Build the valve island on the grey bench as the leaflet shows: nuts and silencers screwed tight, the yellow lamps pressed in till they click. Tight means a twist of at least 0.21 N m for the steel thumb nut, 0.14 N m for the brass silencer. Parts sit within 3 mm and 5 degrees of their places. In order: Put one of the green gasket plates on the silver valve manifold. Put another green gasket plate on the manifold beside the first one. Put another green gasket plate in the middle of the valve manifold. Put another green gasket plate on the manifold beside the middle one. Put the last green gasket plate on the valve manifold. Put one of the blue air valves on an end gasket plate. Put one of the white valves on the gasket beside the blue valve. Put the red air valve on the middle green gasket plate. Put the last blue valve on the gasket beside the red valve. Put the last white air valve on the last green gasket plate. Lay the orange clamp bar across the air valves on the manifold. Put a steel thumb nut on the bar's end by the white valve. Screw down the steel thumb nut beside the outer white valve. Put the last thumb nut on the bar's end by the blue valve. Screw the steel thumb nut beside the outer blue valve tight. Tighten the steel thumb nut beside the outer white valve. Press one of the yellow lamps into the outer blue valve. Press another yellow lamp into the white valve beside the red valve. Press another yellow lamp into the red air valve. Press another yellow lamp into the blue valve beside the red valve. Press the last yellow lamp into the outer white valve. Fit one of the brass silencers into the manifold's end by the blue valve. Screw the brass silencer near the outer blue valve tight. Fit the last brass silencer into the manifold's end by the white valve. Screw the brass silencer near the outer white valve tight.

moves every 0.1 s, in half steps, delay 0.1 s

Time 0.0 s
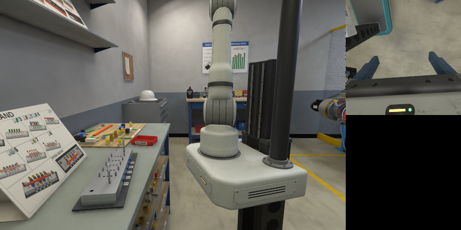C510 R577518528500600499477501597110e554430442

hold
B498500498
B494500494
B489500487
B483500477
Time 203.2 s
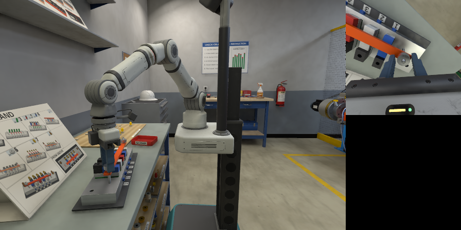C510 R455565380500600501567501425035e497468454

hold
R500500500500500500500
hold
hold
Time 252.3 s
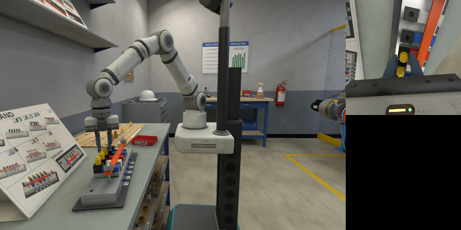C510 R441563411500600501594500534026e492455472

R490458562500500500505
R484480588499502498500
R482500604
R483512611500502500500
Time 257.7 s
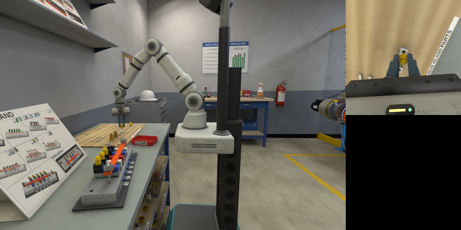C510 R415574554501600501597499524017e478448539

hold
R500500500
hold
R501498502
hold
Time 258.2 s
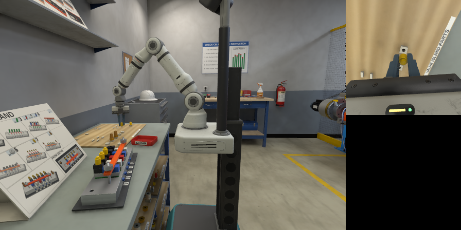C510 R415572554501600501597499524017e480447539

R502490490
R505474472
R511466445500498500500
R517474419
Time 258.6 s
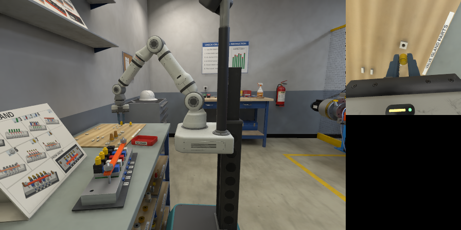C510 R416568550501600501597499524017e481446537

R519486401500498500500
R520492395
R520492395499498498500
R520490395497496500500
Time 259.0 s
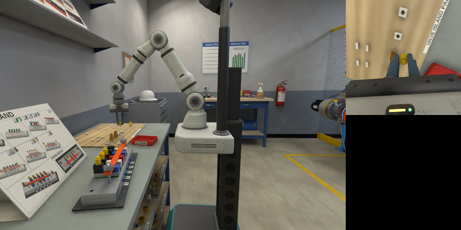C510 R420565529501600501597499525017e487442527

R520492395
R520492395
R520494395500498500500
R520494395
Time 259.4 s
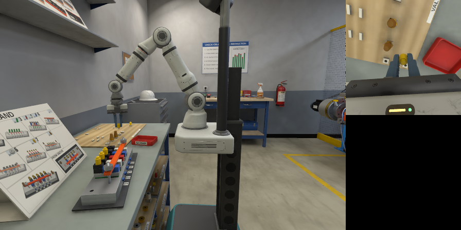C510 R424563506500600501596499527017e490440518

R517492395499496498500
R517492395
R518494396497498500500
R520492395
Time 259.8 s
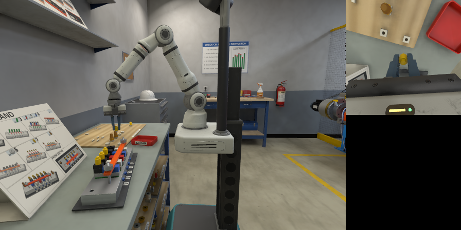C510 R428562483501600501596499529017e492440509

R520492395500498500500
R518492393500496500500
R517492395
R518492396497498500500
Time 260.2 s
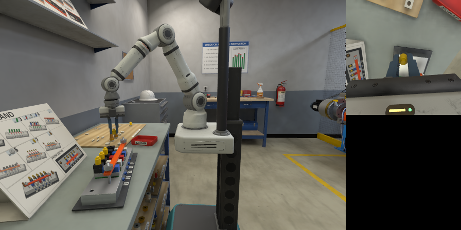C510 R433560460500600502595499531017e494441499

R520492395497498500500
R518492393
R517492398500498500500
R516494403499496498500
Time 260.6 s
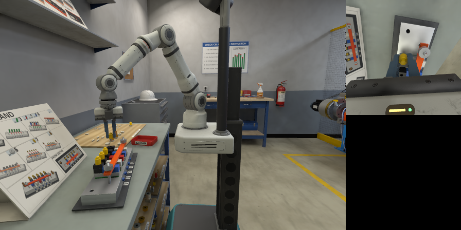C510 R436559440500600501595500532017e494445489

R514494419
R511496443
R506498468
R502498487
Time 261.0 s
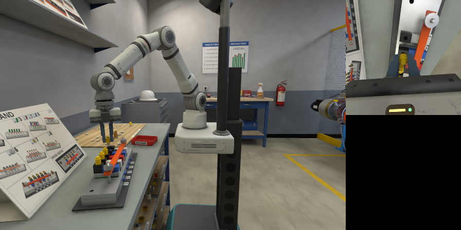C510 R440558422501600501594499534017e494449480

hold
hold
hold
R500512500
R500524500
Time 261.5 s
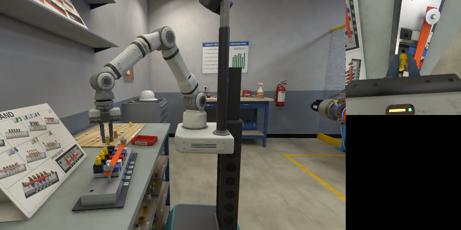C510 R440558421501600500594499534017e494449479

R500526500
R500522500
R500518500
R500518500
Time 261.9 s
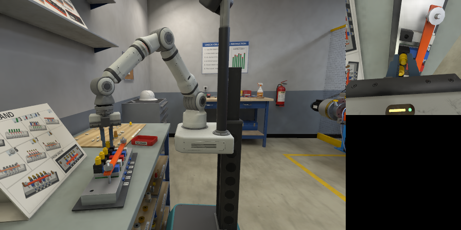C510 R440563421501600500594499534017e493451478

R500518500
R500516500
hold
hold
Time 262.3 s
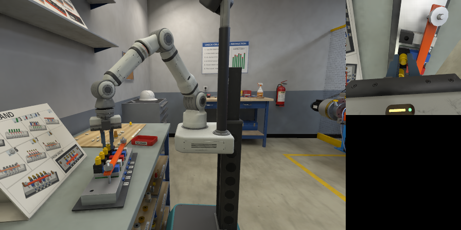C510 R440565422500600500594500534017e492452477

R500504500
R500498500
R500496500
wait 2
R500498500
R500498500500500500515
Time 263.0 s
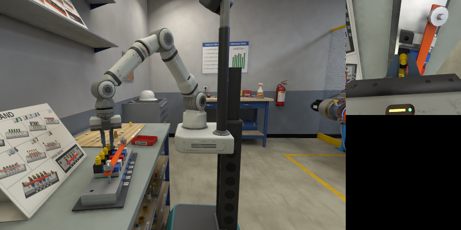C510 R440565422500600501594499534017e492452477

R500500500500500500509
hold
hold
R501496502
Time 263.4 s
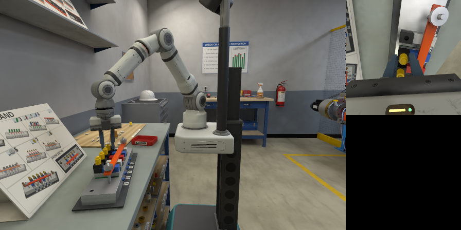C510 R440565421500600501594500534026e492452477

R501476502
R500454506
R497448530500500500505
R493456562
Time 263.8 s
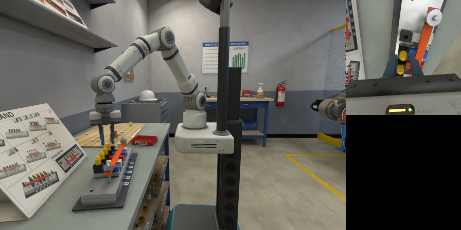C510 R440560422500600500594500534026e494450479

R490478589
R489498606500502500500
R488508611
R490510613
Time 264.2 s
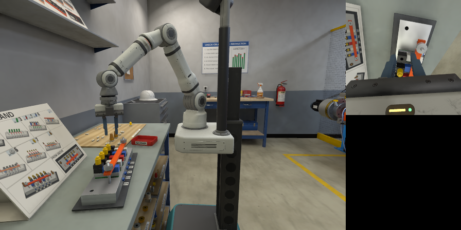C510 R438555439500600500594500533031e496443490

R490510613503502500500
R488510611
R487510610500502500503
R488512611500502500500
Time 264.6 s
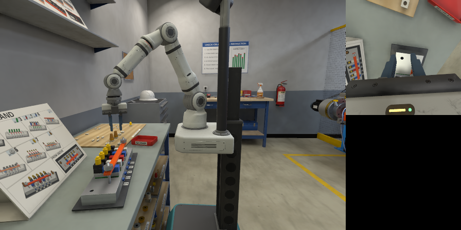C510 R435557467501600500595499532031e497439501

R488510611501502502497
R488510611503502500500
R488510611
R487510613500502500500
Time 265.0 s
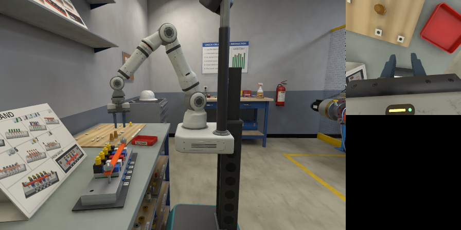C510 R432560491501600500595499531029e497437511

R486510611
R488510611503502500500
R488510611503502500500
R486510611
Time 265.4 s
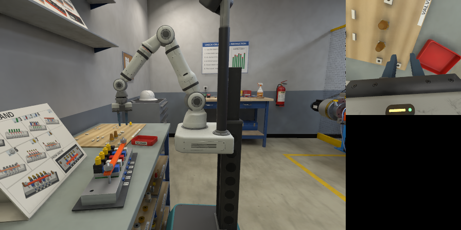C510 R430562512501600500596499530028e495437520

R486510611501502502500
R486510611503504500500
R486512611
R486512611
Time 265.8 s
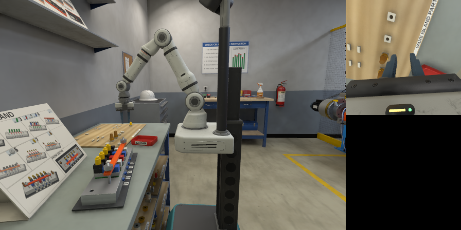C510 R426564539501600500596499527028e492439529

R487510613500502500500
R487508613
R486510611
R484512612503502500500
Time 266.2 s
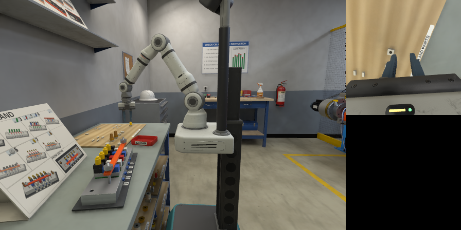C510 R424566563501600499596499526028e488442540

R484512612
R486510611
R487510607500502500500
R488508598
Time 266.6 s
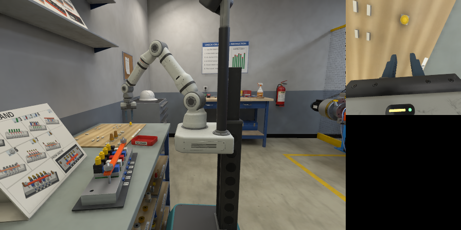C510 R421569588501600500597499525028e483448553

R491506577501502502500
R494504551
R497502524
hold
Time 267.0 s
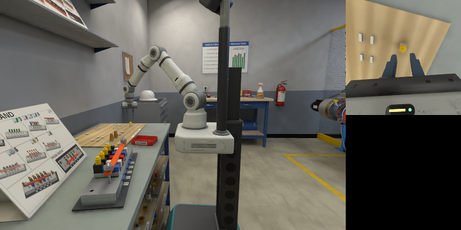C510 R419570602500600500597500524028e481454562

hold
hold
R498518501
R495538504
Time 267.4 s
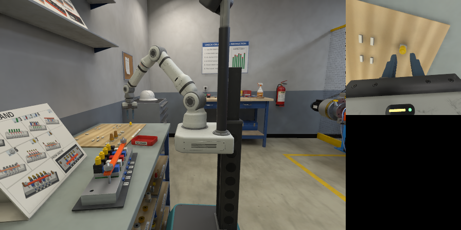C510 R419571602500600500597500524028e481454562

R495544504
R498538501
R501528502
R501520502
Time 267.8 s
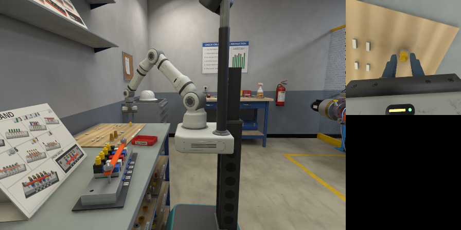C510 R418580603500600500597500524028e477458564

R500510500
hold
hold
R500500500500500500479
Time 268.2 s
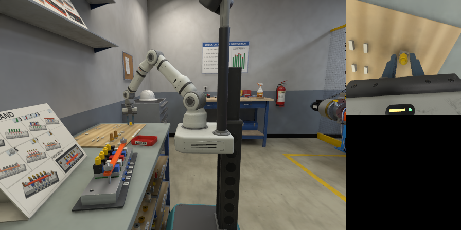C510 R418582603500600500597500524028e476460565

hold
hold
hold
R500498500
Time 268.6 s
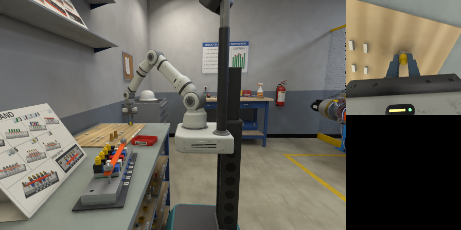C510 R418582603500600500597500524017e476460565

R500490500
R500480500
R500468500
R500462500
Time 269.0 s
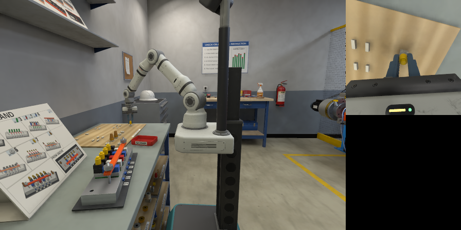C510 R418579603500600500597500524017e477459565

R502464499
R500472500
R500484500
hold
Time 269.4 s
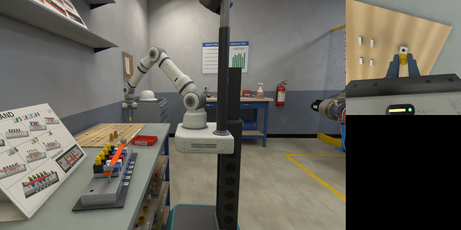C510 R418572603500600500597500524017e480455563

hold
hold
R504482480
R506466458
R509468425500498500500
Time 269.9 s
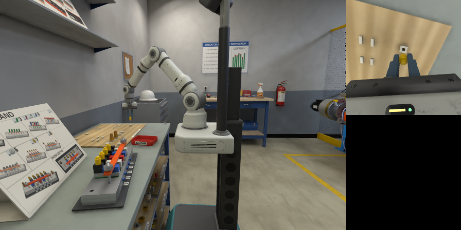C510 R418571603501600500597500524017e481454562

R512482404
R513490393
R514492392500498500500
R514494392
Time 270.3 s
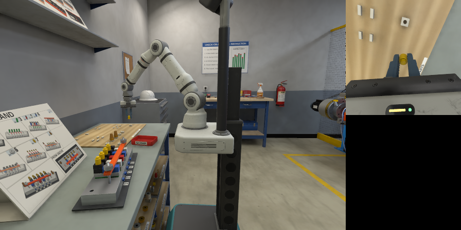C510 R420566583500600500597499525017e485447551

R513494393499498498500
R513494393499498498500
R513494393
R514494392497498500500
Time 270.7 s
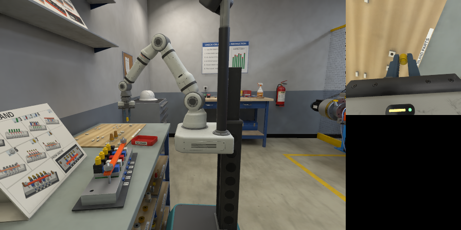C510 R423564559501600501596499527017e489442539

R513494393
R513494393500498500500
R513494393500498500500
R513494393
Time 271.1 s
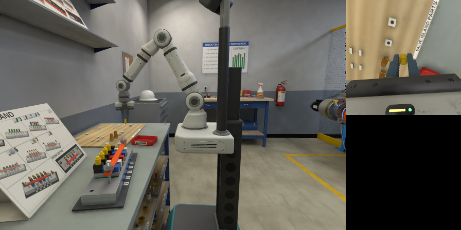C510 R426563536501600501596499528017e492438529

R513494393497498500500
R513494393
R511494392499498498500
R510494393500498500500
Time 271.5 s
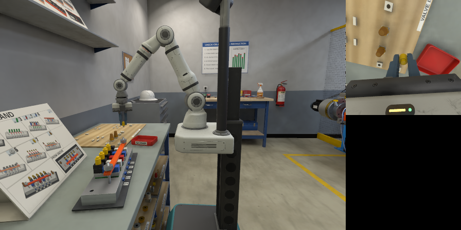C510 R429562513501600501596499529017e495437520

R510494393498496501500
R513494393
R513494393499498498500
R510494393
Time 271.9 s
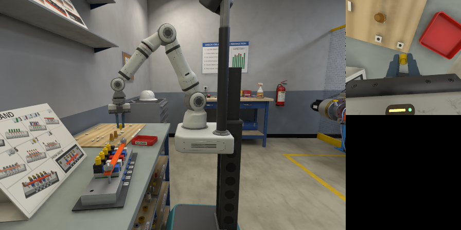C510 R432561490500600501595500531017e497437511

R509494391499498498500
R511494392
R511492392498498501500
R511494392498498501500
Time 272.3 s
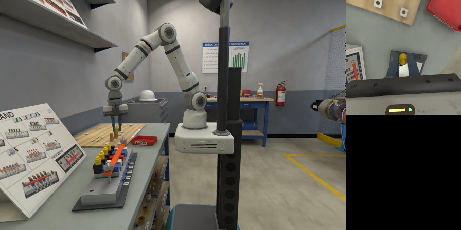C510 R435559466501600501595499532017e496440501

R510494393
R510494399499498498500
R510494406
R509496428
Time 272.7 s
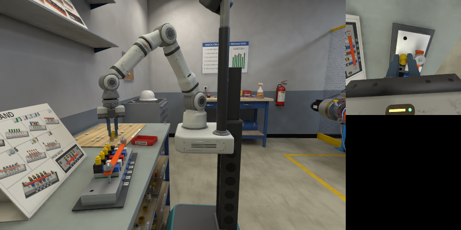C510 R437558446500600501594499533017e495443490

R506498452498498501500
R501498477
hold
R500500500
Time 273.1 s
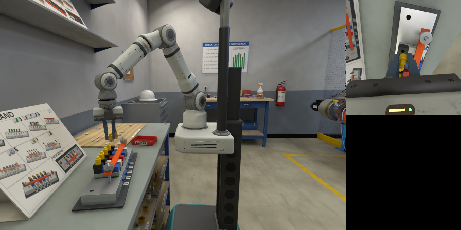C510 R439558432500600501594500534017e495446485

hold
R500502500
R498512501
R498522501
R498524501
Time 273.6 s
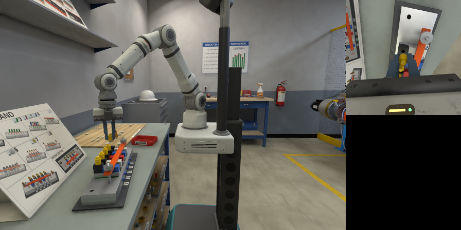C510 R439559432500600501594500534017e495446485

R500520500
R500518500
R500518500
R500516500
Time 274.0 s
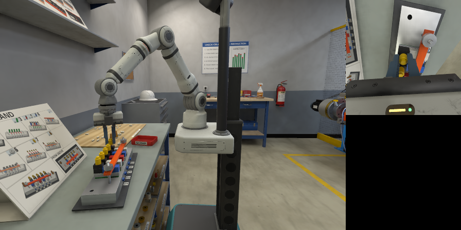C510 R439563432500600501594500534017e493448483

R500514500
hold
hold
R500504500
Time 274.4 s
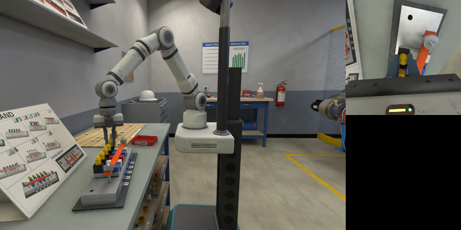C510 R439565432500600501594500534017e492449482

R500498500
R500496500
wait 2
R500498500
R500500500500500500514
R500500500500500500509
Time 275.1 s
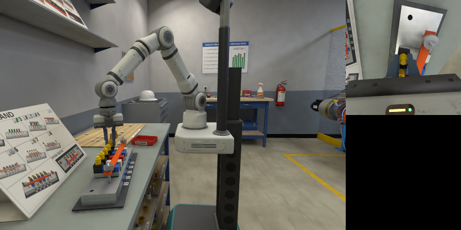C510 R439565432500600501594500534017e492448483

hold
hold
R500496500
R500478500
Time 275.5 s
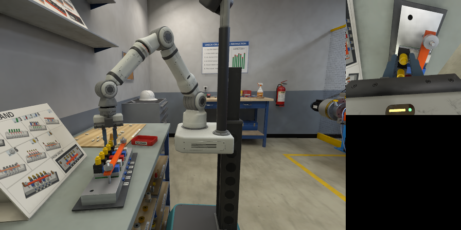C510 R439565432500600501594500534026e492449483

R500458503500498500500
R496450522500484500500
R489458545500468500508
R480480574502448499500
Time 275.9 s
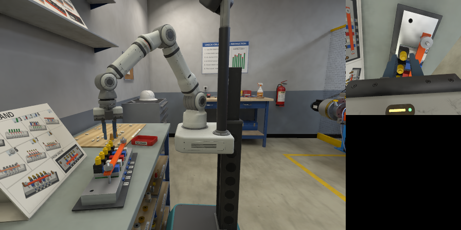C510 R438557435500600500591500542026e495446486

R474502592502432499500
R474514600500426500500
R475518602500424500500
R475518602500424500500
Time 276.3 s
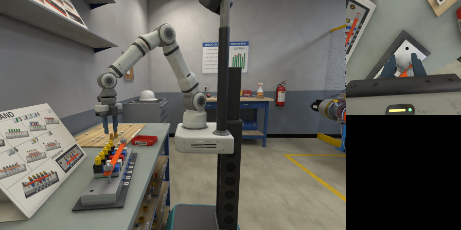C510 R433557452500600500565500576034e495442495

R472518602500424500500
R472518602501424502500
R474518600501424502500
R474518600503424500500
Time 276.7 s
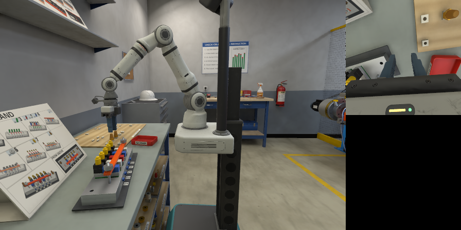C510 R426561477500600500507500600034e492441504

R471518600503424500500
R471518600500424500500
R474516600500424500500
R474516600501424502500
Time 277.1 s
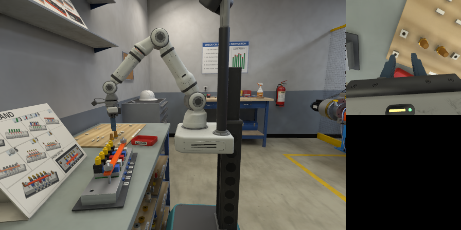C510 R420565499501600500453501588034e487442512

R475518596501426502500
R476516585503436500500
R480512571503446500500
R485508550500462500500
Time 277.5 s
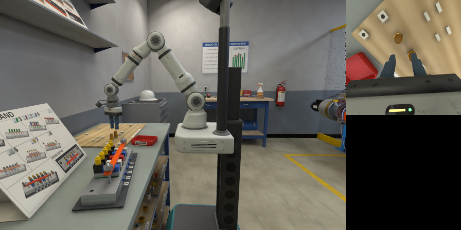C510 R414569518501600500416501554034e482444521

R491504532500476500500
R495502515501488502500
hold
hold
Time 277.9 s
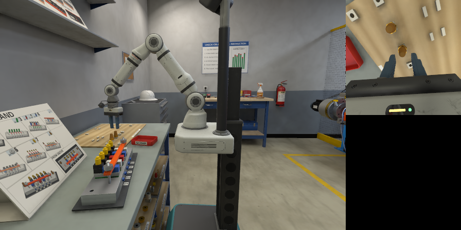C510 R413570524501600500408500540034e480446525

R500498500500500500500
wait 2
R502506499500512500500
R504516499500524500500
R504528499500524500500
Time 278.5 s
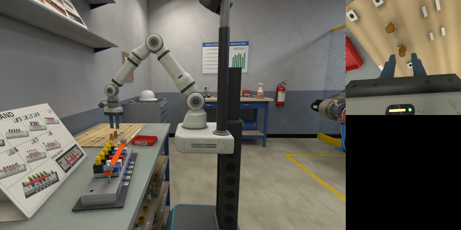C510 R413570524501600500410500543034e480446524

R502536499500518500500
R502542499500510500500
R502542499500504500500
R500532500
